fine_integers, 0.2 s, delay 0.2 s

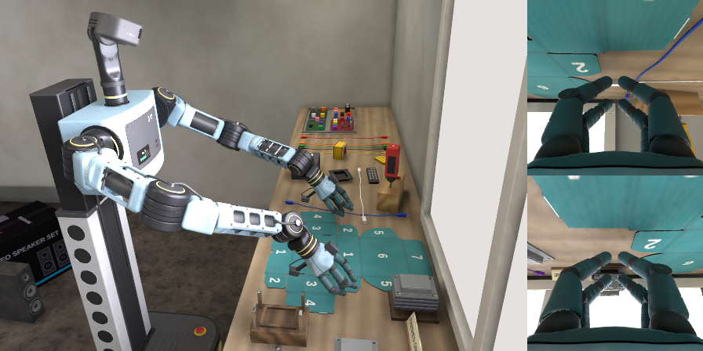R 700 -211 50, 66 1 -75, -1 100 1, 7, tips 19 -12 131, 19 12 131, -19 12 131, -19 -12 131. L 695 177 52, 66 1 -75, -2 100 0, 7, tips 19 11 131, 19 -11 131, -19 -12 131, -19 11 131. Base. Camera 686 -1113 776, -18 89 -42, 98 17 -6
69986,-21109,4951,-127,24184,157,735,1857,-1205,13094,1857,1150,13074,-1857,1192,13104,-1857,-1191,13103,69494,17741,5191,-183,24229,77,664,1892,1137,13052,1857,-1146,13071,-1857,-1170,13093,-1857,1137,13080,0,0,0

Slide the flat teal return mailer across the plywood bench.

70217,-21098,2546,-165,24106,57,765,1857,-1175,13086,1857,1198,13105,-1857,1223,13115,-1857,-1223,13115,69798,17664,2465,-188,24123,54,743,1890,1171,13063,1857,-1239,13059,-1857,-1242,13117,-1857,1212,13105,-14,-8,2
